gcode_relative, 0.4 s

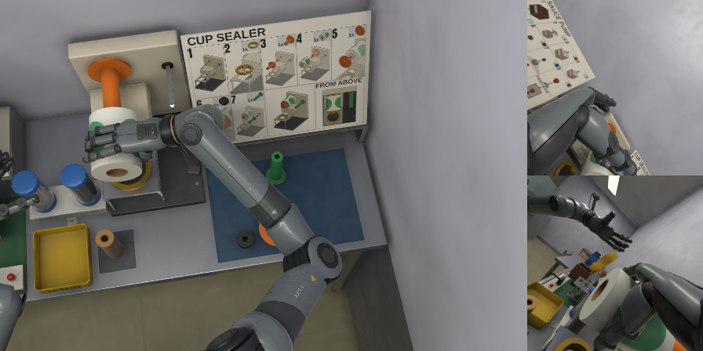R 597 -167 1054, 25 54 -81, 24 77 59, 96, tips 17 -12 122, 30 110 121, 6 104 125, -18 105 122. L 563 8 1203, 28 -95 16, -96 -27 9, 96, tips 17 13 122, 29 -106 123, 6 -107 125, -18 -107 121. Base. Camera 15 -227 2228, 32 -16 -93, -44 -90 1

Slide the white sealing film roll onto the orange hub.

T1 G91 G1 X9.4 Y-3.2 Z-1.6 A0.2 B0.5 C0.5 S88.0
T1 M100 (thumb) 0.0 -1.0 0.0
